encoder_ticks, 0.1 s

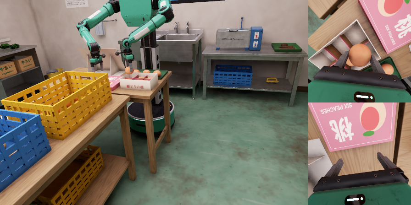R joints 62 30 -90 76 -111 72 139, 632 -182 910, 0 -1 -100, 100 1 0, 110. L joints 78 23 -112 79 84 -62 15, 622 117 941, 0 -1 -100, -70 -71 1, 68. Torso joints 850. Base. Camera 2125 919 1435, -84 -34 -43, -35 94 -7
2758,2392,1028,2918,780,2862,3633,110,2939,2311,775,2950,2998,1344,2223,68,850,0,0,2048

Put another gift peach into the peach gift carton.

2758,2392,1028,2919,780,2862,3634,110,2933,2279,788,2868,3023,1338,2169,64,850,0,0,2048
